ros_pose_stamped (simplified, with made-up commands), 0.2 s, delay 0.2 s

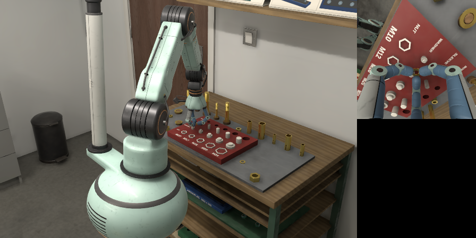R 433 245 893, 0 0 -100, 99 15 1, 14, tips 0 -16 133, 13 7 133, -12 7 133. Base. Camera -627 -891 1681, 58 69 -44, 76 -65 -3
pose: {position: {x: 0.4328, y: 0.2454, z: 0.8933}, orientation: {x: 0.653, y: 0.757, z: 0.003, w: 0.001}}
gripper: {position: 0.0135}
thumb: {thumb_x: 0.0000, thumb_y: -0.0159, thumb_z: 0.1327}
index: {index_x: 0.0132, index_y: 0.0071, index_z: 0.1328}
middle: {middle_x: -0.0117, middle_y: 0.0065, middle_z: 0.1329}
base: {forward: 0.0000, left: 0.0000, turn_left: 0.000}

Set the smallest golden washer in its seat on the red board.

pose: {position: {x: 0.4385, y: 0.2718, z: 0.8824}, orientation: {x: 0.642, y: 0.767, z: 0.007, w: 0.002}}
gripper: {position: 0.0000}
thumb: {thumb_x: 0.0000, thumb_y: -0.0124, thumb_z: 0.1304}
index: {index_x: 0.0081, index_y: 0.0045, index_z: 0.1294}
middle: {middle_x: -0.0067, middle_y: 0.0038, middle_z: 0.1293}
